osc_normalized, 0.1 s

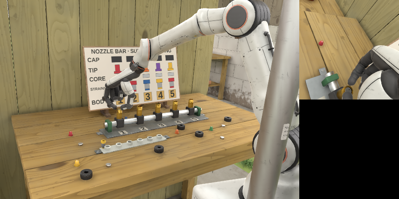R 614 336 97, -4 -5 -100, 62 78 -7, 7, tips 25 47 155, 25 87 157, 9 62 95, -14 58 86, -31 57 78. Base. Camera -432 534 467, 91 -29 -29, -29 -96 5

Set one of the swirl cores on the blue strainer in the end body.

[-0.018, 0.027, 0.055, -0.002, 0.002, -0.014, 0.85, 0.000, -0.006, 0.000, 0.006, 0.003, 0.001, 0.000, -0.013, 0.012, 0.000, 0.000, 0.006, 0.000, -0.006, 0.019, 0.000, 0.000, 0.000]
